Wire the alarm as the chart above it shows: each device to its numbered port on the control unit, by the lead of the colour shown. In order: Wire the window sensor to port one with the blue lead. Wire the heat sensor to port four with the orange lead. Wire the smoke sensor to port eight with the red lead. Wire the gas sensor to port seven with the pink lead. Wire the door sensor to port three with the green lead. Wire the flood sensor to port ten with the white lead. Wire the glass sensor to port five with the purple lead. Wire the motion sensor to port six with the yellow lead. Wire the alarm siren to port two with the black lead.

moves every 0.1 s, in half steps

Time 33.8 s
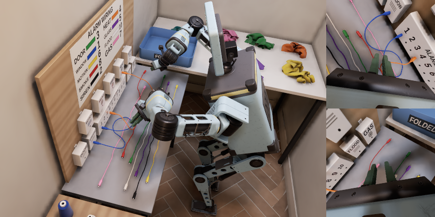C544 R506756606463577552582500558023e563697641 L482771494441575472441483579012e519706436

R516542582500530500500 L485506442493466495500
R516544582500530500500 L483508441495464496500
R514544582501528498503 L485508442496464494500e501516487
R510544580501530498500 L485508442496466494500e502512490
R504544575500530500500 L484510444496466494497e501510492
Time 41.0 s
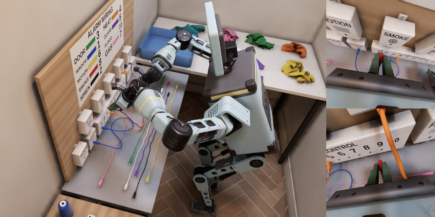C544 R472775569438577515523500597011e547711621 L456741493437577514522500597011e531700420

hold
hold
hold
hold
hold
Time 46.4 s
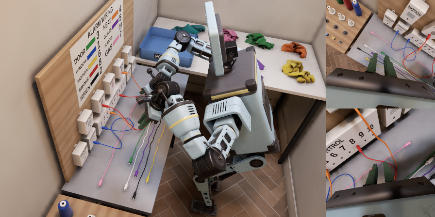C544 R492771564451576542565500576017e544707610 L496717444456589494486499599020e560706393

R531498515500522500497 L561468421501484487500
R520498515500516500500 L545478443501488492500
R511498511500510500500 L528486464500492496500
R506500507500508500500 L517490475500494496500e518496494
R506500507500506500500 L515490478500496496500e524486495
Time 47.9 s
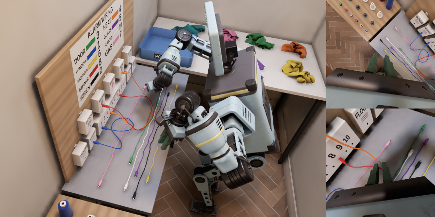C544 R501770573465577554584500554011e545705612 L517710413467594488465499594020e584707385

R506502522500512500500 L496538464496490505500e540512493
R506502522500512500500e504490506 L493542465498490506500e562492497
R509502530500516500500e505488509 L482560471496490509500e569476505
R513500538500520500500e508488512 L465582475492490514500e554482505
R511502541500522500503e508490516 L455592479491490516500
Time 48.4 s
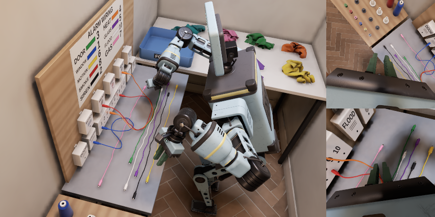C544 R503771581473577558591500541011e546702615 L512725404461590481456500590020e598706385

R509504541500524500500 L450594486491492516500
R509504541500524500495 L448594489492490514500
R507506540501524498500 L446592495492488514500
R503510536501522498500 L439588501492484514500
R500512532500522500500e502500505 L432584507491478511500
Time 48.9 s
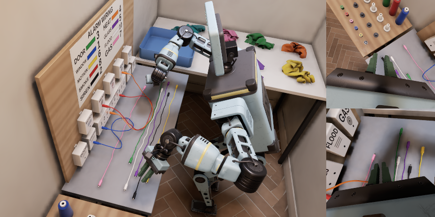C544 R506772592487577563598500520009e548704620 L498750401452583470446500584020e593708384

R496514531500524500500 L429578514492472508500
R491516527500524500500 L427572520495470507500
R487520525500522500503 L425564525496466505500
R485520522500522500503 L425556530496464505500
R482524518500522500496 L425550534498462504500e386596557
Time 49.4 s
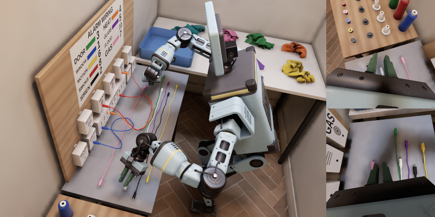C544 R503777599502577564600500498012e547707620 L478769407460578452424500564020e563732389

R480526518500522500495 L429546536499462502500e391580570
R478526517500522500500 L431544536497462501500e401566578
R479524515502520501500 L433544537497464501500e408554585
R483520510501516503500 L433542535497466501500e418538587
R488516508499514502500 L441538532497468501500
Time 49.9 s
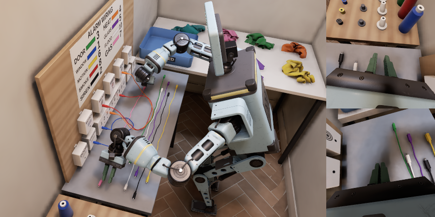C544 R498783603514576563598500479004e544714616 L460780416477577441407500537020e536748411

R491510505 L458526524499476502500
R494506504500504500500 L474516515500486500500
L487508505500494500500
hold
hold
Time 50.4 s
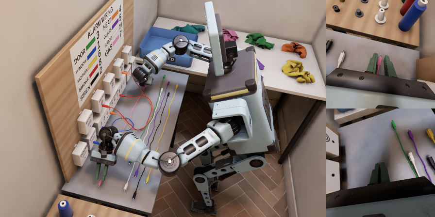C544 R496786605517577562596500473004e543716615 L451786420486577437402500521020e528751422

R493510501 L499512502
R488522504 L498524506
R486528503 L497528507
R487524501500500500516 L498524506
R493516501 L498514504
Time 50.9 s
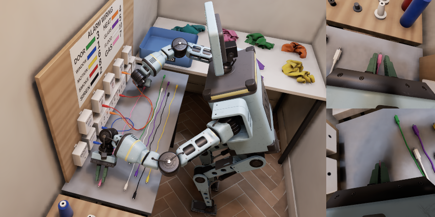C544 R493791605517577562596500473005e542720612 L451791422486577437402500522020e528753423

hold
R500500500
L500502500
R500508500 L500508500
R500516500 L500516500
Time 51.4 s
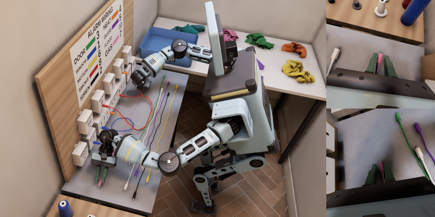C544 R493793605517577562596500474020e542721612 L451793422486577437402500522020e528753424

R500520500 L500518500
R500518500 L500518500
R500510500 L500512500
R500504500
hold
R500506500500500500480 L500506500500500500480
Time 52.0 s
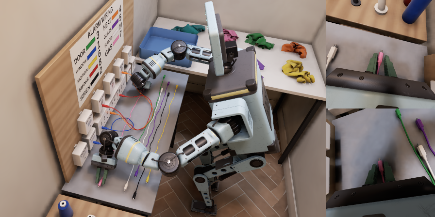C544 R493795605517576562596500473020e542723611 L451795422486577437402500522020e529755424

hold
L498506499
hold
hold
hold
R501494498 L499494502
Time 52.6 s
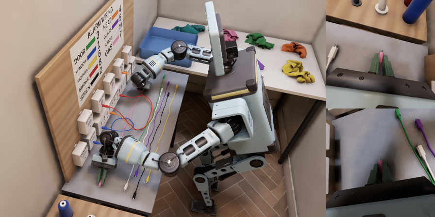C544 R494795605517576562596500473011e542723611 L451795422486576437402500522011e529755424

R507482494 L503478503
R513462490 L511452509500502500500
R519446486 L521432517500508500500
R515432489500496500500 L527422529500516500500e510472472
R510428496500492500500 L533416535501522498500e510468470
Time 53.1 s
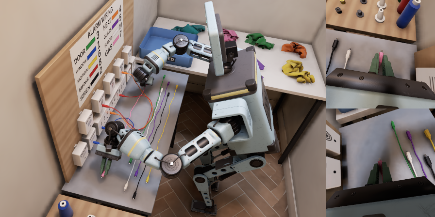C544 R497784603516577562597500475011e543715614 L455782426481576438404499528011e530751419

R505450515498482499500 L535412541501526498500e509456469
R503478536501470498500 L536412543500526500500e508430464
R501490546501466498500 L535412545500526500500e507414466
R498492547500466500500 L537416548501526498500e509418473
R498494547500466500500 L539426557501528498500e507426483
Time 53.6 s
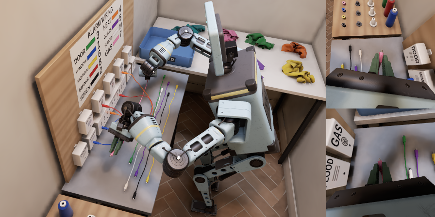C544 R497776611500577564600500501011e550707625 L465758438466576445414500552011e533732411

R497492544500466500500 L541438569501530498500e503440493
R499494545500466500500 L539460583501532498500e492456510
R497492544500466500500 L536482595501532498500e483470521
R498494542500466500500e541482547 L533502603500530500500e478470528
R499494543500466500500 L531514604502528501500e475462535
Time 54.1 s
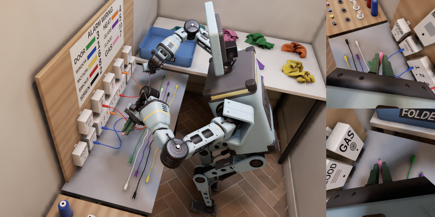C544 R497774624476576560593500537011e560702639 L477749464451576458435500576011e530720414

R501492550500468500500e526492526 L530520601503526499500e474456541
R504496558498470499500e556510562 L530522601501526498500e476452548
R511496563497480501500e560530568 L530522601500526500500e474450558
R512500566499490502500 L531520602500528500500e472470558
R502500548500486500500 L531520602501528498500e469490565
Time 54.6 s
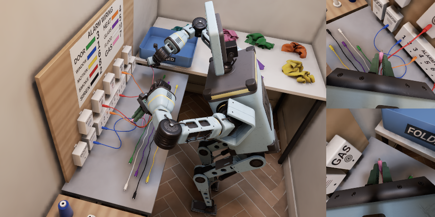C544 R499773641465577554584500555011e574704654 L486755492442576472457501590011e522709428

R493500527500476500500 L530522601501526498500e467502569
R486500512500470500500 L530520601502526501500e471502575
R482502501500468500500 L531520602502528501500e476502574
R481502494500466500500e521518517 L523524602500530500500e478508575
R481502494500464500500e524526521 L507528603500530500500e481514572
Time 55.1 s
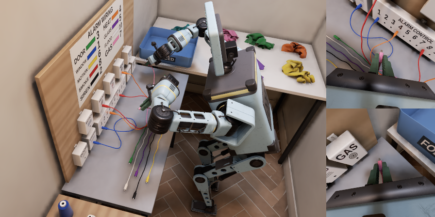C544 R495773642451577541564500577011e582707659 L493761520437576488482501598011e515710449

R481502494499466502500e523520518 L482532596500532500500e488518556
R481500494499466502500 L455536583500534500500
R483502493500466500500 L432538565500532500500
R483502495500466500500 L417538550500530500500
R483502495500468500500 L417534539502528501500
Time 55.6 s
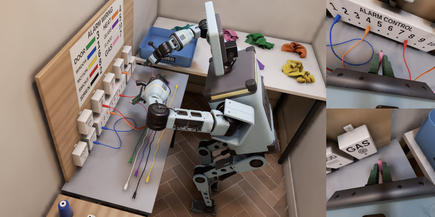C544 R490774641440577523535500594011e587711663 L478771540436577507511501599011e512717459

R486500496500472500500 L424528531502524501500
R491500496500480500500 L443520522500516500500
R494500498500488500500 L465512511500510500500
L483504504
L494500500
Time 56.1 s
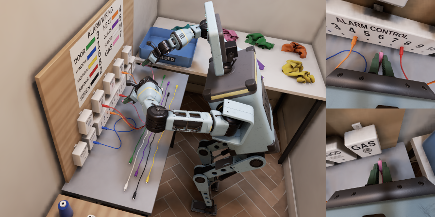C544 R488774640437577515522499597011e589711664 L467776544438577514523500597011e512721461

hold
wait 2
R493506491 L496508509
R483514482 L492514520
R474522474 L487522531
R471524471 L482524538
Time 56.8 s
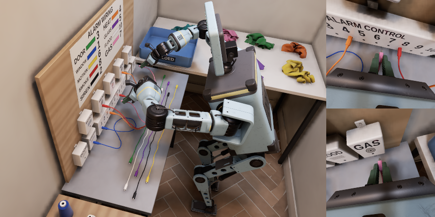C544 R484777637438577515523499597011e584712662 L465778549438577514522500598011e511724465

R472516480e468502483 L479516530
R473508493e475494483 L478508517
R474502500e481496488 L477502508e500496515
R479500504 L479500504e501498509
R481496505 L478494506501500503500e501498507
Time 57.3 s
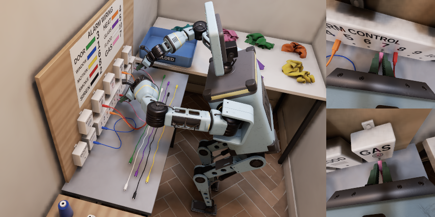C544 R478779634438577515523499597011e577712658 L461781554438578514522500597011e512725472

R478502506 L475502503
R481502505 L478502502
R483502504
hold
hold
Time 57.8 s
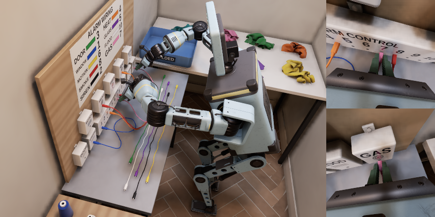C544 R477779635439578515523499597011e576712657 L459781554438578514522500597011e512725473

hold
R474502506 L475502503
R466502508 L468502504
L471502503
R474502506
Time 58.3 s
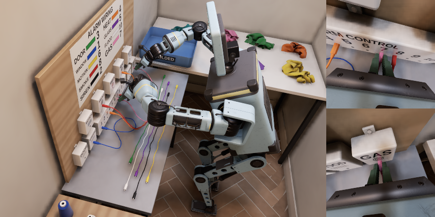C544 R476779635439578515523499597011e575712656 L459781554439578514522500597011e512726474

hold
hold
R488502504 L485502500
R500500500 L498500499
R503500499 L501500498
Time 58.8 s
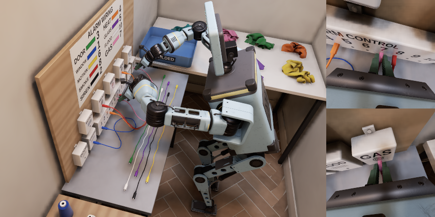C544 R476779635438577515523499597011e576712657 L459781554438577514522500597011e512725472

hold
L499500497
hold
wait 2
R500500500500500500512 L501500498500500500512
hold
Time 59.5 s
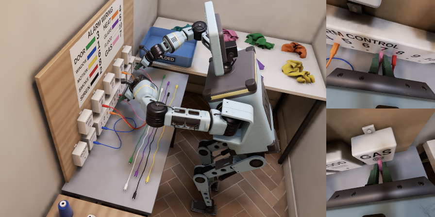C544 R476779635438577515523499597014e576712657 L459781554437577514522500597017e512726472

hold
R502500501
hold
R500500500
hold
hold
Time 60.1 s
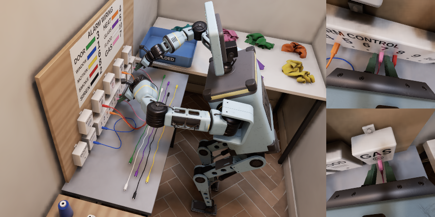C544 R476779635438577515523499597023e576712657 L459781554437577514522500597023e512726472

R510492498 L509492499
R521484496 L521482496
R536472496499506502500 L540472488500494500500e500478485
R547468496500514500500 L558468481500488500497e501470483
R548476498500524500500 L572472472500478500500
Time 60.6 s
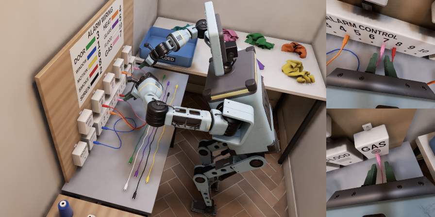C544 R485773634438576519530500595023e582710660 L469774551436576510516500599020e512721469

R542488502500532500500 L581480462500470500500
R540496503500536500500e497488497 L579486457501466498500e500486500
R540494503500536500500 L572488452501464498497
R540494503501536498500 L558492444498464499500
R542496504501536498500 L544496436498462499500e500496489
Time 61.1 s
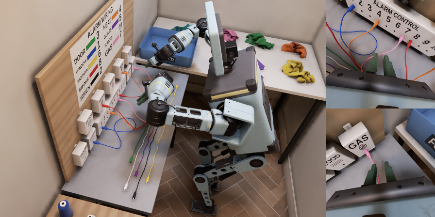C544 R495771634447576537557500582023e582708660 L487771539436576492487500599017e512718467

R542494502500534500500 L527500425500462500500e503476477
R542494502500534500500 L511502416500464500497e505466463
R540492502500536500500e494496498 L499504409501464498500e508462456
R541496500501536498497e487492490 L492506404499464497500e510468450
R540498502501536498500 L489504402498464499500e510482444
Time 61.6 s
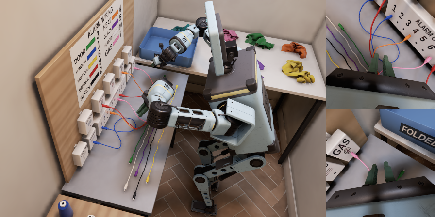C544 R508770635464577554583500555020e580706658 L489771512444577469451500587014e513710456

R540502503501534498500 L490508403500464500496e511494442
R537506505500534500500 L490506405500466500500e514494441
R534512506500536500500 L490504403500464500500e516498442
R530518506501536498500 L490506403500464500500e517508438
R526522506501536498500 L490506403500464500500e520510437
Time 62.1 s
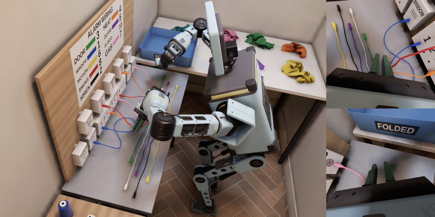C544 R518773636484577562597500525020e576706656 L486773485457577452425500566010e517710439

R525530508500536500500 L490508403498464499500e521506444
R522534509500536500500 L491508406498466499503
R523534507500534500500 L494514411500466500503
R521532507500534500500 L495524418500466500494
R518532508500532500500 L498540432500468500500
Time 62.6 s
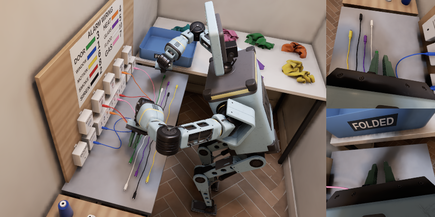C544 R524782638506577564600500491020e572712654 L484778461476577441407500537013e523714425

R517528507500528500500 L499550450500472500500e504520486
R513520505500520500500 L500542468500480500500
R507512503500512500500 L501526481500488500500
R504504500500506500500 L501512492500494500500
hold
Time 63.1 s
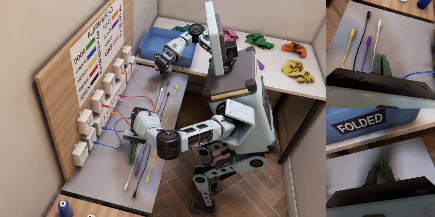C544 R527785639515576563597500477020e570715654 L485786454485577438403500524004e524718422

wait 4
L499498502
hold
hold
hold
R500512500 L498512504500498500516
